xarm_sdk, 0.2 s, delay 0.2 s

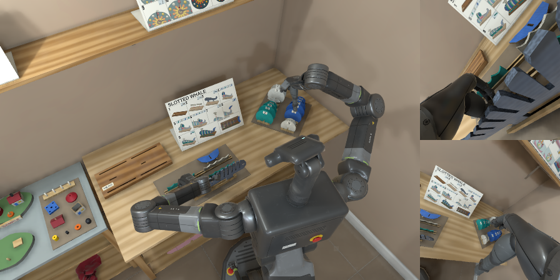R 408 -156 517, 0 1 -100, 100 0 0, 96, tips 15 -12 123, 21 106 124, 4 106 125, -13 107 122, -28 104 102. L 391 329 43, 1 27 -96, -96 -26 -9, 2, tips 15 -37 124, 24 -54 126, 7 -54 125, -10 -41 65, -21 -39 59. Base. Camera -350 347 1360, 60 -13 -79, -26 -96 -4
right.set_servo_cartesian([408.0, -156.1, 516.5, -180.0, -0.3, 89.9])
right.set_gripper_position(850)
right.move_thumb(14.9, -12.0, 123.1)
right.move_index(21.1, 105.6, 124.2)
right.move_middle(3.9, 106.3, 125.3)
right.move_ring(-12.6, 106.7, 121.6)
right.move_little(-28.2, 104.4, 102.2)
left.set_servo_cartesian([390.5, 329.3, 42.6, -174.9, 15.0, -73.4])
left.set_gripper_position(19)
left.move_thumb(15.2, -36.9, 124.2)
left.move_index(24.0, -54.0, 125.5)
left.move_middle(6.5, -54.0, 125.4)
left.move_ring(-9.6, -40.5, 65.1)
left.move_little(-20.9, -39.0, 58.7)
base.move(0.0, 0.0, 0.0)

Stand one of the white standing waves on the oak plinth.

right.set_servo_cartesian([407.8, -156.0, 516.6, -180.0, -0.3, 89.9])
left.set_servo_cartesian([392.3, 331.8, 67.5, -174.9, 15.0, -73.4])
left.set_gripper_position(0)
left.move_thumb(17.1, -53.2, 119.0)
left.move_index(22.2, -47.0, 123.0)
left.move_middle(5.3, -47.3, 122.3)
left.move_ring(-9.6, -40.5, 60.7)
left.move_little(-20.0, -39.0, 54.7)
